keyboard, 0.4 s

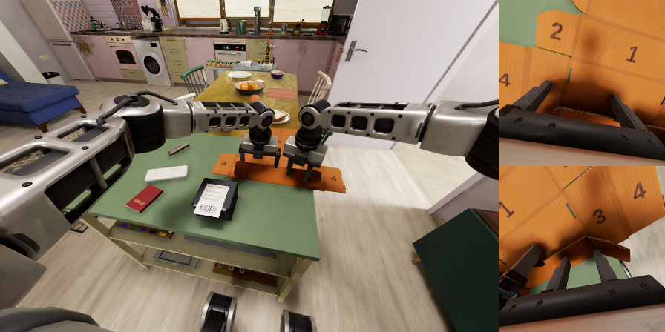R 157 392 381, -1 100 0, 87 1 -50, 45. L 37 415 458, 2 99 13, 99 0 -17, 110. Base. Camera 430, 0 68 73, 100 0 0

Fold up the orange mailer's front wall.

R> d43 r27 w36 i3 q7 l1
